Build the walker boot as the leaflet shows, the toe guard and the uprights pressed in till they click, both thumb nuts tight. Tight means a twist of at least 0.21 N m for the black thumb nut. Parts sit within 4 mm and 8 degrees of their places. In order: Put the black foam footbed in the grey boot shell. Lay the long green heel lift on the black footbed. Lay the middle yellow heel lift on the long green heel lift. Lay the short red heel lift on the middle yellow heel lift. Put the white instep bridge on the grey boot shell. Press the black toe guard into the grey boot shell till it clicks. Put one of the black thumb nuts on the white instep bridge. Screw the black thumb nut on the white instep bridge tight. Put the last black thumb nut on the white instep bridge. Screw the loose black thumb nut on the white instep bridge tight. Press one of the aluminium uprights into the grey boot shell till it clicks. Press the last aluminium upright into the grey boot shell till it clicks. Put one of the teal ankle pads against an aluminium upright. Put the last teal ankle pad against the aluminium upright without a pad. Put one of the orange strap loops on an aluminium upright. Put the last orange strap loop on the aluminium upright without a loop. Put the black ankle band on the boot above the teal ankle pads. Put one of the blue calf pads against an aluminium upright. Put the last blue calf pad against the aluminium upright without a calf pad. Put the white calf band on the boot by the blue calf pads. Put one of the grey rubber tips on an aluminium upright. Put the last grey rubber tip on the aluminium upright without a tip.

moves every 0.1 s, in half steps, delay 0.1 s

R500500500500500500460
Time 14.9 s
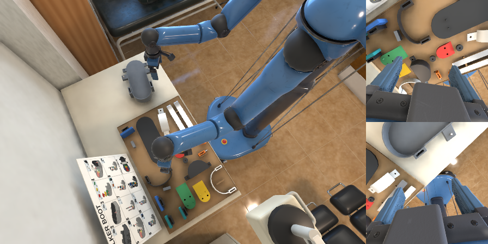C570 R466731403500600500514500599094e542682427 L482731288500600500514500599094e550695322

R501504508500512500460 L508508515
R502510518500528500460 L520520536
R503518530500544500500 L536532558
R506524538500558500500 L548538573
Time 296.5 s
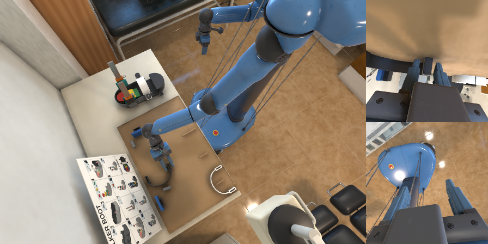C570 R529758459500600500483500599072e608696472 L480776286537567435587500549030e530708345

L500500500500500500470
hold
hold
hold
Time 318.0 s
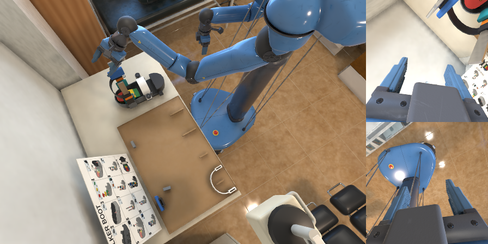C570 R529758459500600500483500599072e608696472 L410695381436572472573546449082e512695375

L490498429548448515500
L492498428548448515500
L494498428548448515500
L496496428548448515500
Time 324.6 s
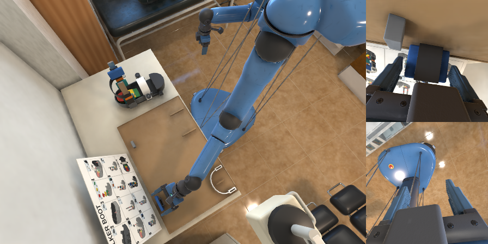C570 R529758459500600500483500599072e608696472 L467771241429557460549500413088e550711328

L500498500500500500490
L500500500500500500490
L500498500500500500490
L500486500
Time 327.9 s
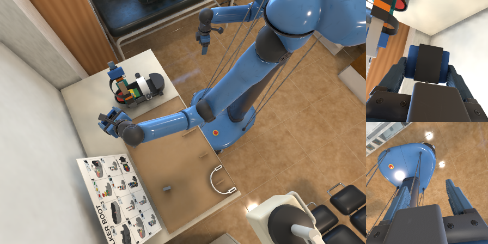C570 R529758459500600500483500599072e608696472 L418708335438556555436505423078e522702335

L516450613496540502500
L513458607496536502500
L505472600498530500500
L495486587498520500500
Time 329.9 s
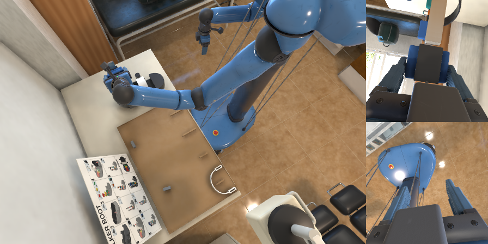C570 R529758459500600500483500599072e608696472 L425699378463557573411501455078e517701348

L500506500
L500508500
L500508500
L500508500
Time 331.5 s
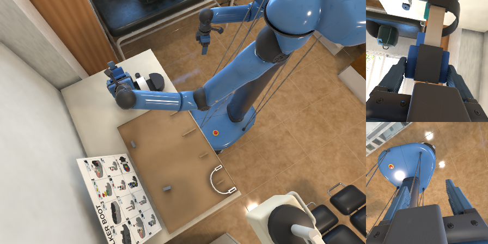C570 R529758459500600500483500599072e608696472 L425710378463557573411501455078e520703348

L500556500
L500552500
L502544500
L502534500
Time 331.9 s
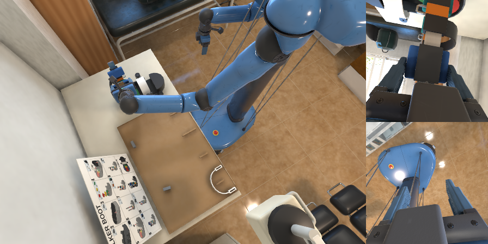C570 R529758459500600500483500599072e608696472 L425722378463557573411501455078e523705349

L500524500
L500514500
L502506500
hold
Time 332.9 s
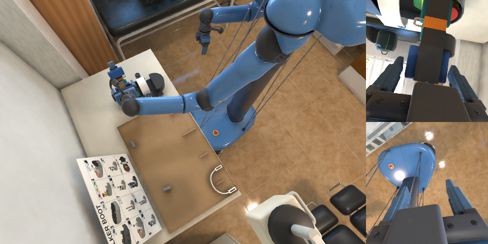C570 R529758459500600500483500599072e608696472 L425727378463557573411500454092e525706349

L510496479
L521494455498498500500
L527500429492498501500
L528510408488496501460
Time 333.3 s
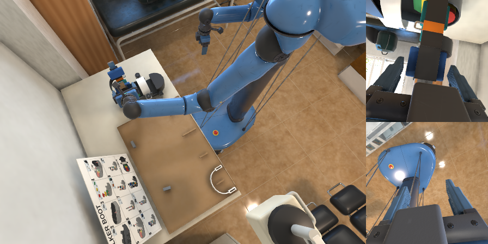C570 R529758459500600500483500599072e608696472 L427727373462558572411500454088e526707347

L527524397482494504460
L529536390478494504460
L532540386476494503460
L536542386474492499467
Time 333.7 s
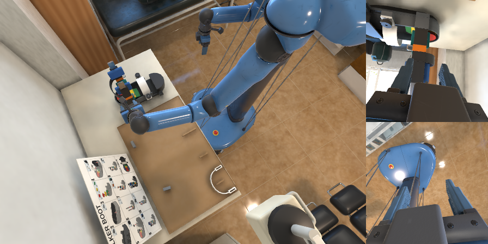C570 R529758459500600500483500599072e608696472 L433731351458565563413492451048e531708342

L542542387472492499500
L548540388474494497500
L557540391473494495500
L563538395475494495500
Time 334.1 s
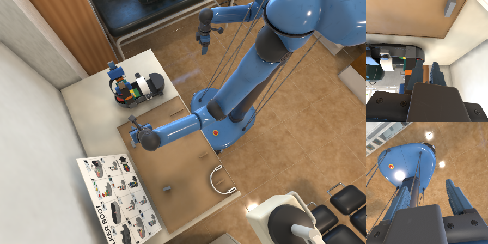C570 R529758459500600500483500599072e608696472 L443741326456576547416483449015e537710338

L568536398475496493500
L574536402477496490500
L580534405477496488500
L585532409479496488500
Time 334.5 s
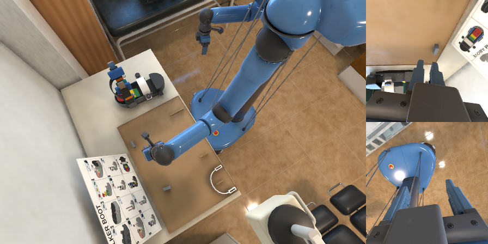C570 R529758459500600500483500599072e608696472 L458749303459586531417478449015e543711335

L590530416480498486500
L596528421480498484500
L603526427482498484500
L607526432484498482500
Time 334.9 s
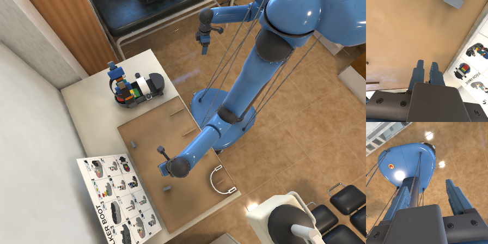C570 R529758459500600500483500599072e608696472 L478756284467593516416478451015e549713334

L610524438486498479500
L613522444488498479500
L618520453490498479500
L621518461490498479500
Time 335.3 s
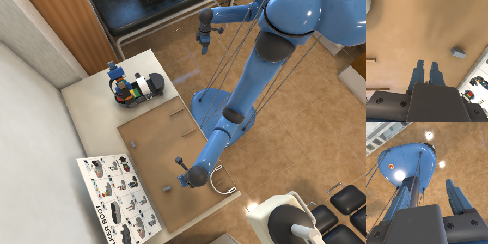C570 R529758459500600500483500599072e608696472 L503761270480598506414485452015e555714334

L617514467492498479500
L610512476496498478500
L583508483498500482500
L551506491499500488500
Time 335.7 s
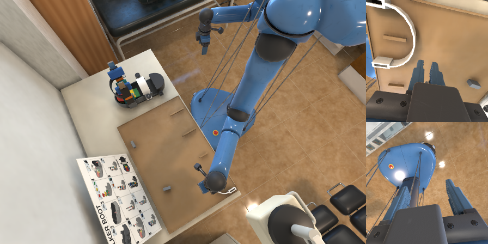C570 R529758459500600500483500599072e608696472 L528764263495600501413496451015e560715336

L526502497
L508500499
hold
hold
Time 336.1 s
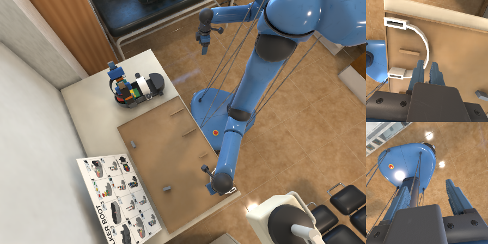C570 R529758459500600500483500599072e608696472 L536765262500600500413500451015e562715337

L500522500
L500546498
L500552500
L498546500498500500500
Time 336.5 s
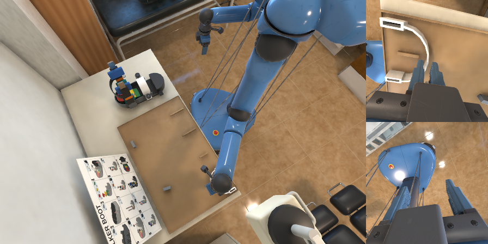C570 R529758459500600500483500599072e608696472 L536770262500600500413500451015e562715337

L498532500
L500516500
hold
hold
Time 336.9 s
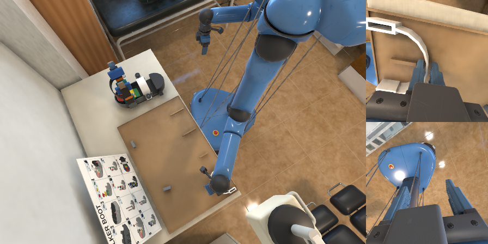C570 R529758459500600500483500599072e608696472 L535778262500600500413500451015e562715337

L500498500500500500485
L500500500
hold
hold
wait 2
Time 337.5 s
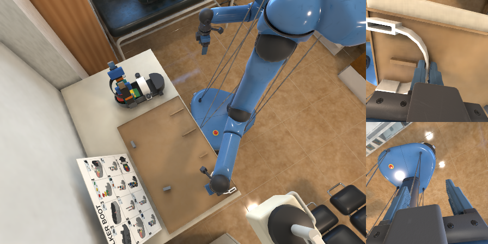C570 R529758459500600500483500599072e608696472 L535778262500600500413500451005e562715337

L500496500
L500486500
L500472500
L500458502
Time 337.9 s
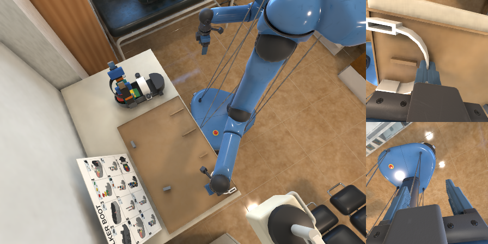C570 R529758459500600500483500599072e608696472 L535776261500600500413500451005e562715337

L500450500
L500458500
L500470500
L500484500
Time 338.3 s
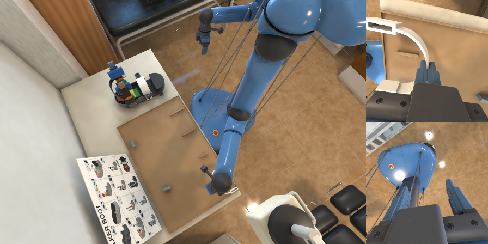C570 R529758459500600500483500599072e608696472 L535767262500600500413500451005e562715337

hold
hold
L471494495
L439486490
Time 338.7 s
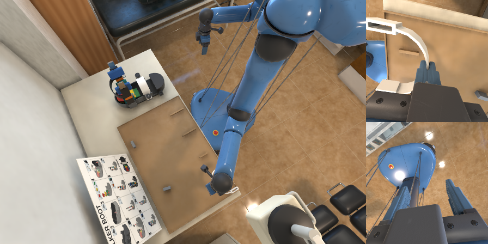C570 R529758459500600500483500599072e608696472 L535765262500600500413500451005e561715337

L414478489
L398474491
L389470496
L384466502498502502500
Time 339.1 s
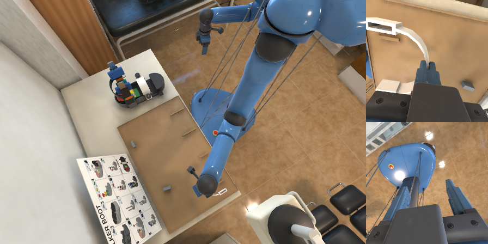C570 R529758459500600500483500599072e608696472 L518761259501600500413500451005e554712330

L382464511
L385464518
L388462526
L389460532
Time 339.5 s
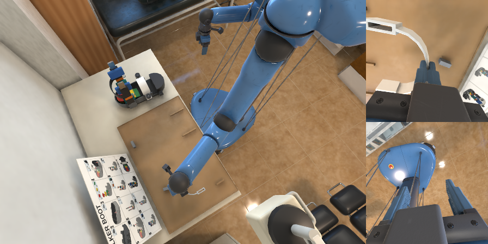C570 R529758459500600500483500599072e608696472 L492753261500600499413500451005e542707323

L392460540500500502500
L396460547
L399458553500502502500
L402456559
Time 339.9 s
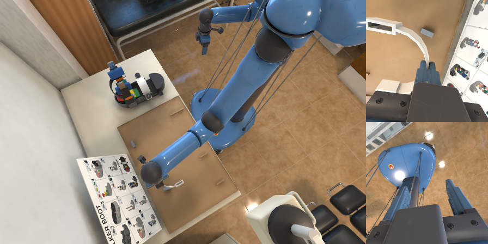C570 R529758459500600500483500599072e608696472 L468745270500600499413499451005e528700322

L404456565
L409456568500500502500
L415456573
L420454579
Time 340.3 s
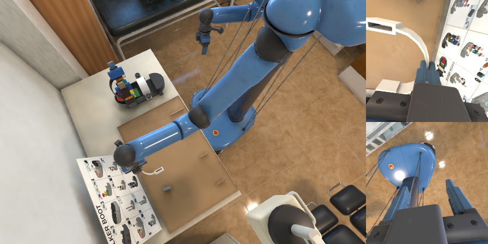C570 R529758459500600500483500599072e608696472 L446735284499600499412498452005e514693325

L424454582
L427454586502502502500
L433452592
L438450595
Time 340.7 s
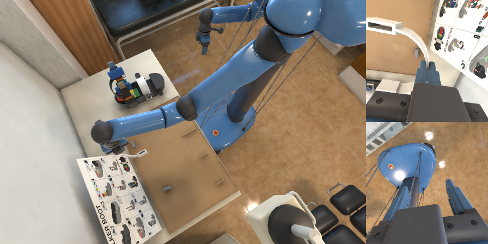C570 R529758459500600500483500599072e608696472 L429725302498600499412498453005e503684331

L444452596
L448452598
L454452601500500502500
L459450605
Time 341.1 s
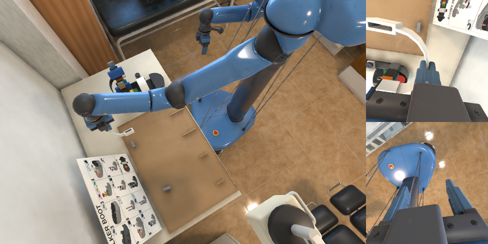C570 R529758459500600500483500599072e608696472 L416715324498600499412498453005e493675340

L465450606502502502500
L471450608
L475450607
L481450607
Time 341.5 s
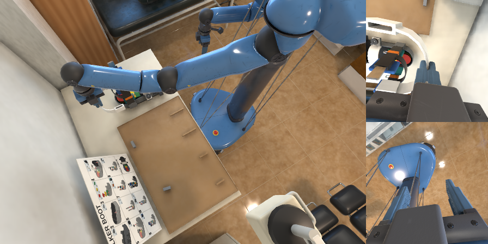C570 R529758459500600500483500599072e608696472 L408704348497600500412497453005e487666352

L488464598
L495482585502500498500
L502508560502500496500
L508530537
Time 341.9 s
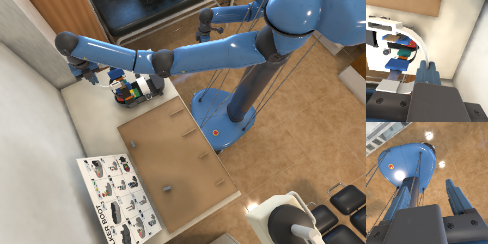C570 R529758459500600500483500599072e608696472 L405696369498600500412498453005e483658363

L508538517500500498500
L506532503500500496500
L504518498
hold
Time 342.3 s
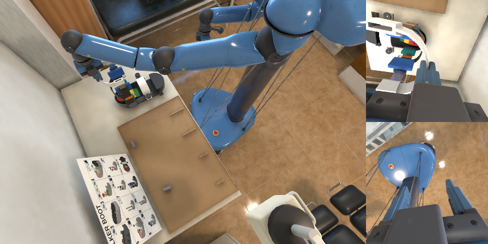C570 R529758459500600500483500599072e608696472 L406703374500600500411500453005e484660366

hold
hold
L495504511
L490508521
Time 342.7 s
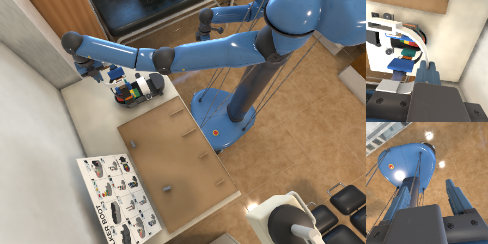C570 R529758459500600500483500599072e608696472 L406704374500600500412500453005e484660366

L490506523
L492504517
L495502511
L500500504
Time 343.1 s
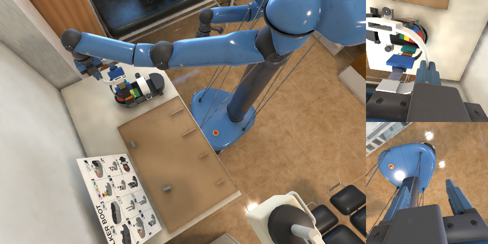C570 R529758459500600500483500599072e608696472 L404706379501600500411501453005e483655368

hold
L500500498502500500500
hold
L500498500
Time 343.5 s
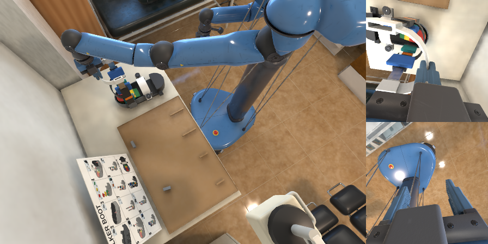C570 R529758459500600500483500599072e608696472 L404706379501600501412501453005e483655368

hold
hold
L500502500
L500506500
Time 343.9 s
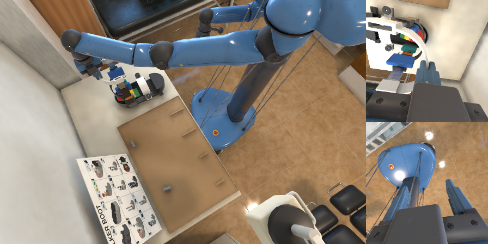C570 R529758459500600500483500599072e608696472 L404706379501600501411501453005e483655368

L500508500
L500508500
L502508500
L502508500
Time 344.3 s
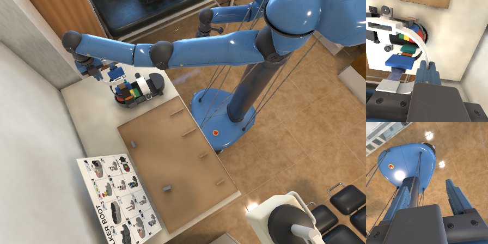C570 R529758459500600500483500599072e608696472 L404708379501600501411501453005e483655368

L500508500
L500506500
L500502500
hold
